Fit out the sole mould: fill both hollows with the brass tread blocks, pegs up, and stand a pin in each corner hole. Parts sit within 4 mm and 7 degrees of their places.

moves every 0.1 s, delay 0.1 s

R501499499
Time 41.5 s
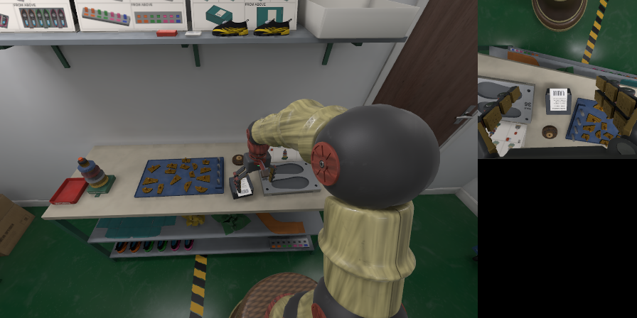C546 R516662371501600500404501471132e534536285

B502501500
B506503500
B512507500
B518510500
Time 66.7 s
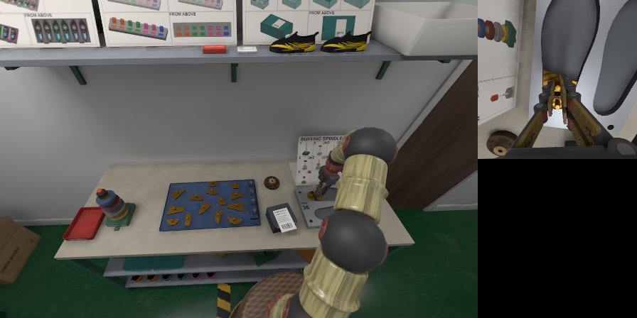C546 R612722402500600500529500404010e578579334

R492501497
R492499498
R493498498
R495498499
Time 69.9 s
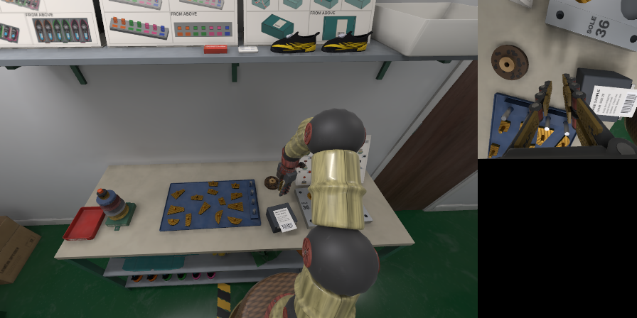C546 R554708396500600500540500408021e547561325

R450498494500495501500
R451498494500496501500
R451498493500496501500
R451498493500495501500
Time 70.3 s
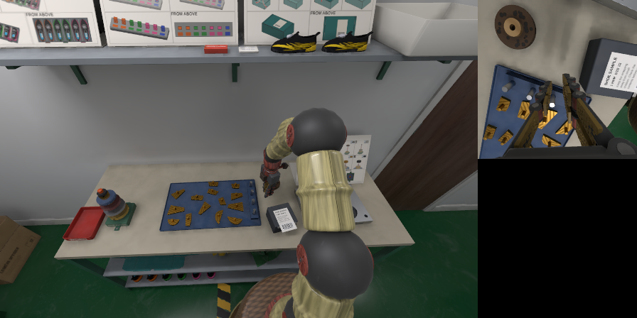C546 R534708394501600500545500411021e537560323

R451498494500495501500
R452499494500496501500
R452499494500496501500
R452498494500496501500
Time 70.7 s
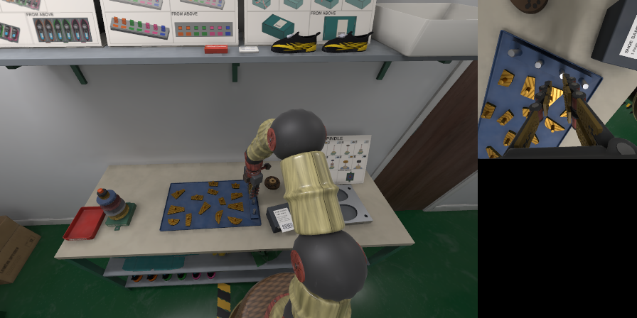C546 R514708392501600500551500414021e527560322

R452498494500496501500
R452498494500496501500
R452499494500495501500
R452498494500496501500
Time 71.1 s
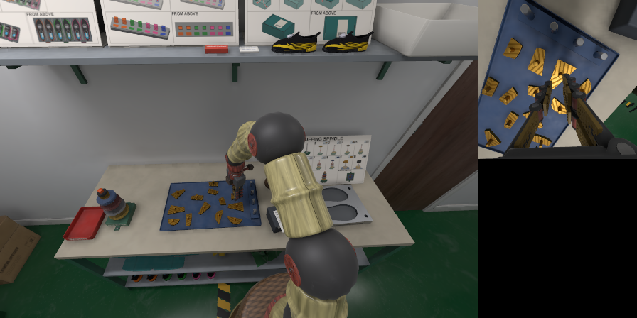C546 R494708390501600500556500417021e517561321

R452500494500496501500
R452505495500497501500
R453514494499497501500
R453522494
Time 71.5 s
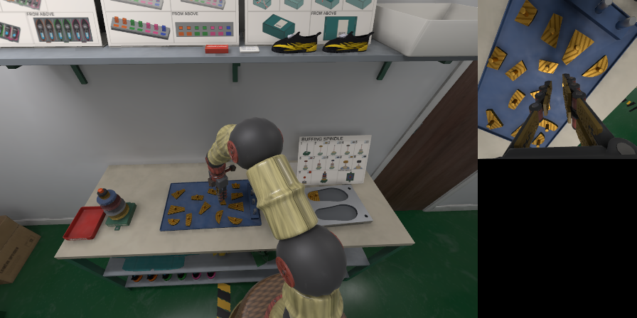C546 R474709388501600500560500420021e507564321

R455526495500499501500
R465521495501499501500
R477512497
R490503498
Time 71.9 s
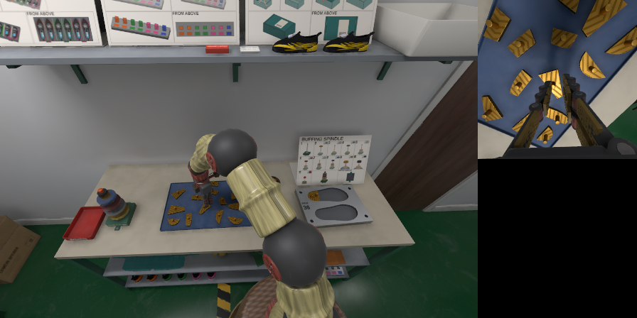C546 R456718385501600500562499422021e496573324

R498499499
hold
Re496503507
hold
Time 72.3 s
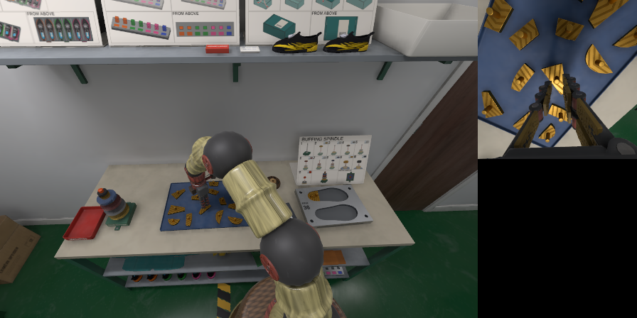C546 R453720385500600500562500422021e494574324

hold
R501506500
R500514501
R500518501
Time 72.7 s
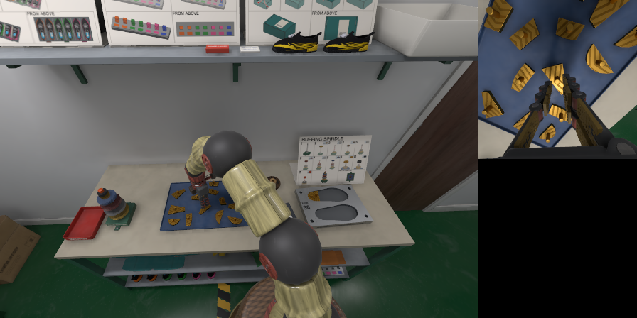C546 R453720385500600500562500422021e494575325

R500514501500500500486
R501507499
R502503498
hold
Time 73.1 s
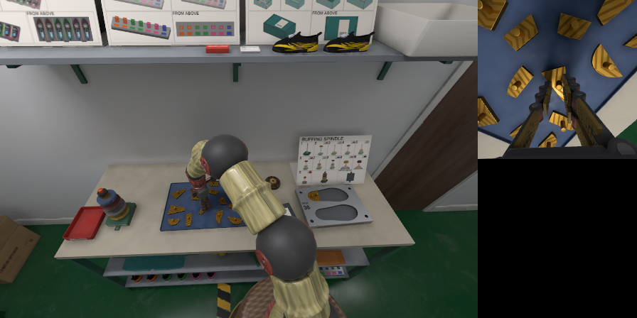C546 R452727386501600500562499422021e492579327

hold
hold
R501496500
R501487500
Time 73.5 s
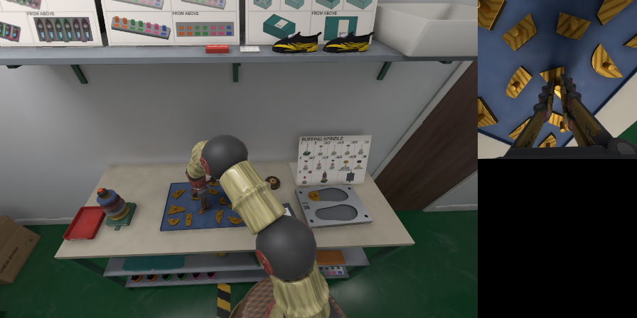C546 R452727386500600500562500422010e492579327

R503476500500501501500
R514463500500505501500
R529455501500510500500
R545452504500516500500
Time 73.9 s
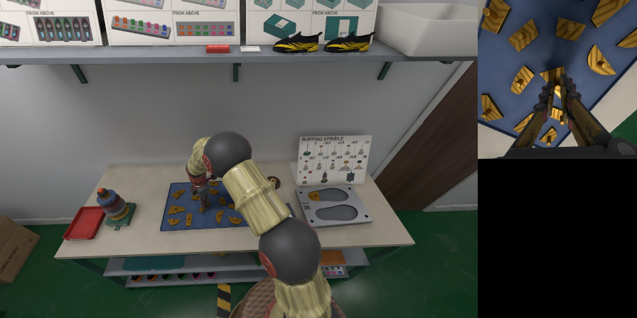C546 R455720385500600500560500420010e496574324

R556457505499521500500
R561472505499525499500
R562486505499526499500
R562496505500525499500
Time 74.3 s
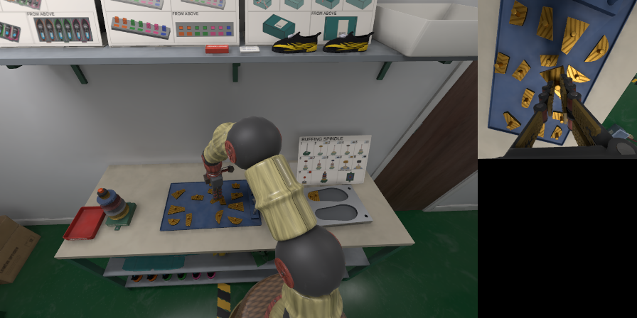C546 R474704388499600500536501407010e509561320

R562498505500525499500
R562498505500525499500
R562497505500526499500
R562498505500526499500
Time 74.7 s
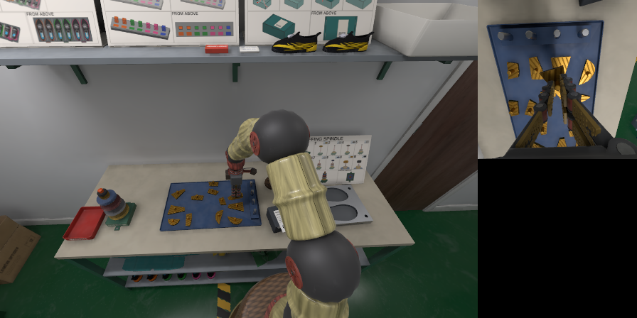C546 R499703390499600500502500400010e521558319

R562498505500526499500
R562499505500525499500
R562498505500525499500
R562498505500526499500
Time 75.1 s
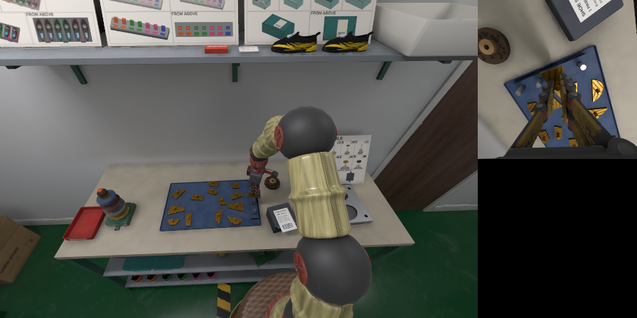C546 R523703392499600500466500406010e532557320

R562498505500526499500
R562499505500525499500
R561499505500525499500
R561498505500526499500
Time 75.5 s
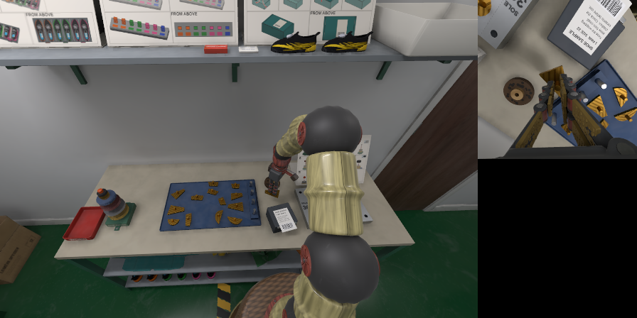C546 R548703394499600500435499424010e544558321

R561498505500526499500
R561498505500525499500
R561498505500525499500
R561498505500526499500
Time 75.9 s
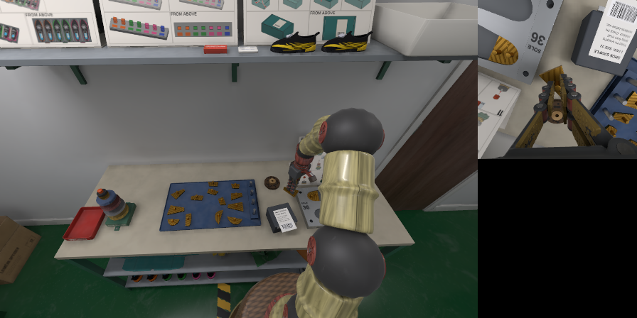C546 R572703396499600500413499451010e556560323

R561499505500526499500
R560502505500525499500
R560508505500525499500
R557517505500525499500
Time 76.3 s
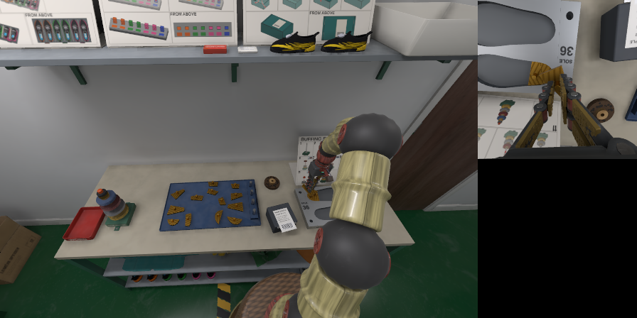C546 R597704398499600500401499485010e568565325

R552525504500524499500
R538522502500519498500
R524511501501513498500
R510502500
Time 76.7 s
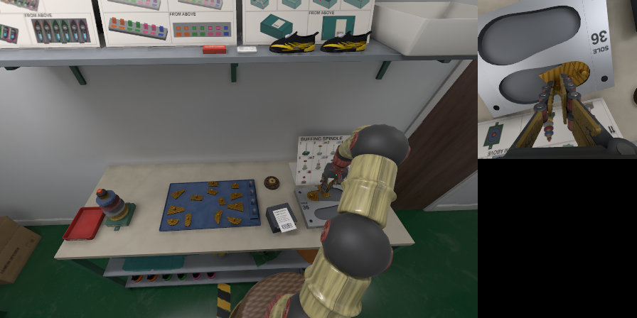C546 R617713400499600499402499518010e579575329

R503498499
R500498499500500500500
hold
hold
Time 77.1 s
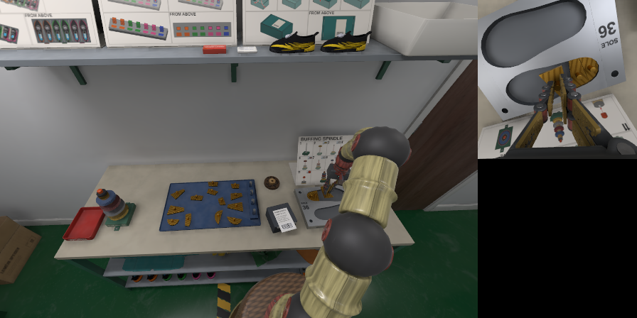C546 R621714400500600500403500523010e581576330

hold
hold
hold
R498497498
hold
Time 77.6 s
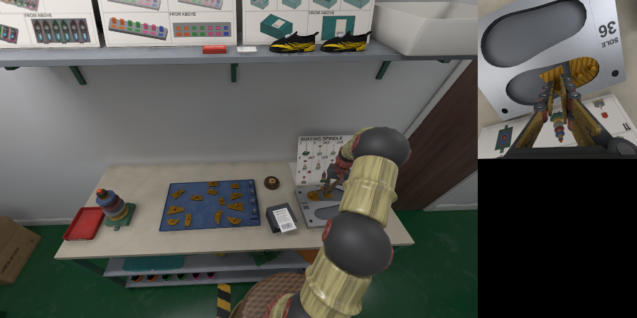C546 R621714400500600500403500523010e581576330

hold
hold
R500499499500507500500
R501500499500513500500
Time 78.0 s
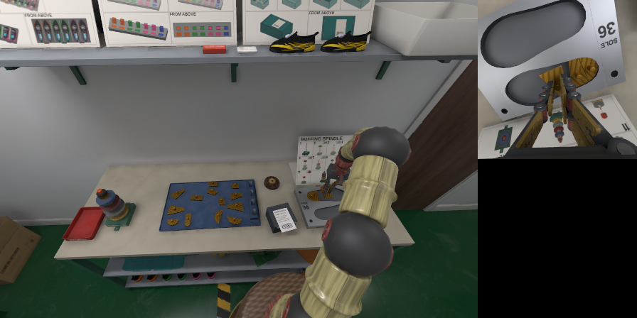C546 R620714400500600500403500523010e581576330

R501503498500511500500
R500505498
R499509498
R499511499
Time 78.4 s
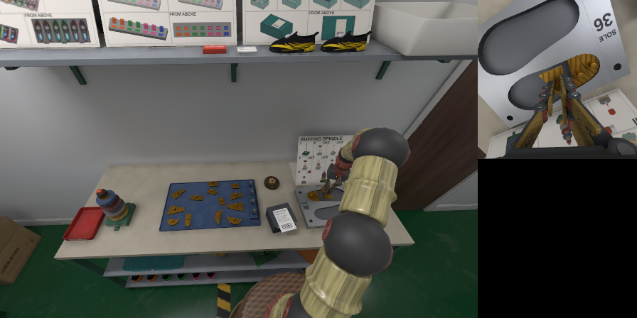C546 R621716400500600500406500535010e582578331

R499511499
R499509499
R498506498
R496504498
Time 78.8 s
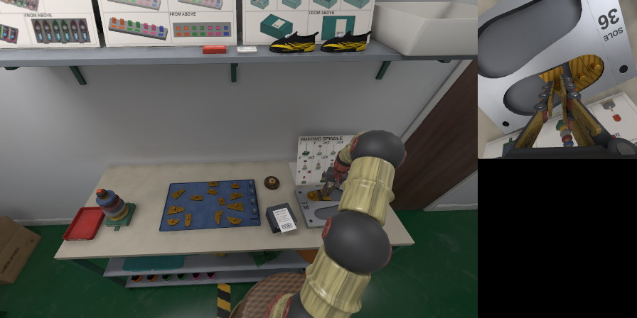C546 R621721400500600500406500535010e582581332

R494502498
R492500498
R492498498
R494498498
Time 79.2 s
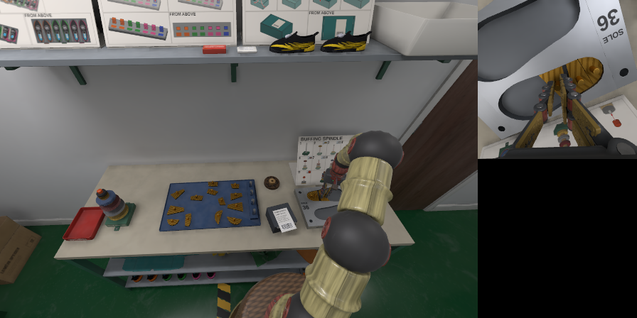C546 R619724400500600500406500535010e582581333

R496498498
R498499498
hold
hold
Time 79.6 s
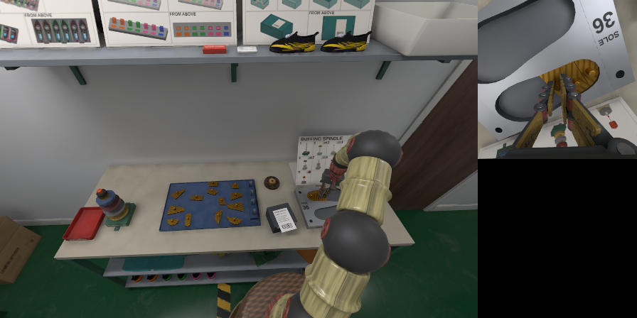C546 R617724399500600500406500535010e581581333

hold
R499499498500500500511
hold
hold
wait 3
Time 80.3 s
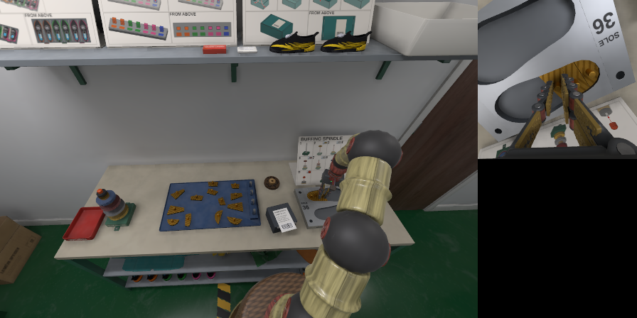C546 R617724399500600500406500535018e581581333

R500491500
R499482499
R495470499
R487465498
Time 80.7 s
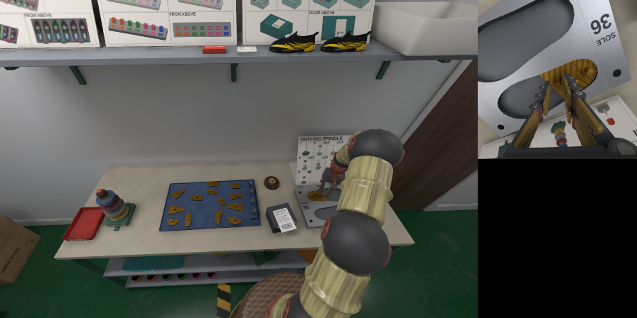C546 R617720399500600500406500535021e580579332

R475466497500499500500
R462473495500498500500
R455484494500498500500
R452493494499497500500
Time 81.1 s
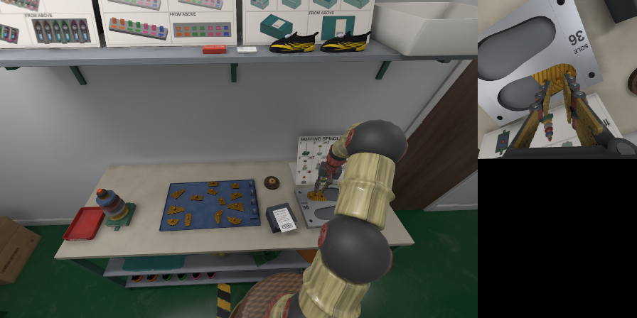C546 R605708399500600501406500533021e573570327

R452499493499497500500
R453499494500496501500
R453498494500496501500
R452497493500496501500
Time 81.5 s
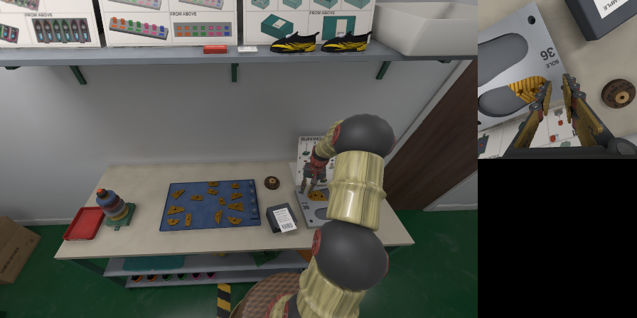C546 R587708396501600500404500529021e564565325

R452498493500495501500
R452498494500495501500
R453499494500495500500
R453498495500495500500
